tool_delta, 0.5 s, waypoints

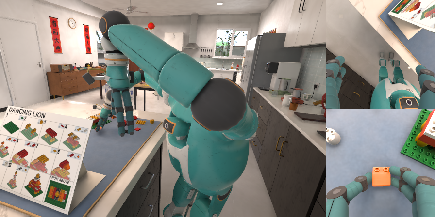R -384 458 973, -42 91 0, -2 -1 100, 27, tips 0 -21 145, 12 24 146, -12 22 147. L -116 180 445, 0 100 0, -44 0 90, 126, tips 0 75 145, 12 -74 147, -12 -74 147. Base. Camera 502, 1 31 95, 100 -4 0

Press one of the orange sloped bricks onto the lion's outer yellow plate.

R494498510501516500485t500509497i500495499m500490497 L500500500 B500500500
